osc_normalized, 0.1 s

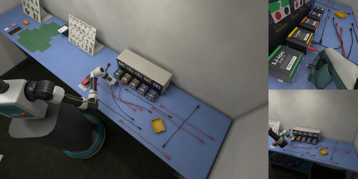R 345 -528 25, 39 -13 -91, -66 -73 -17, 1, tips 18 35 106, 18 57 108, 6 45 62, -10 43 55, -22 42 51. Base. Camera -420 -709 1207, 49 0 -87, -5 -100 -3

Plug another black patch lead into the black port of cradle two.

[0.016, -0.011, -0.005, 0.000, 0.000, 0.000, 1.00, 0.000, 0.000, 0.000, 0.000, 0.000, 0.000, 0.000, 0.000, 0.000, 0.000, 0.000, 0.000, 0.000, 0.000, 0.000, 0.000, 0.000, 0.000]
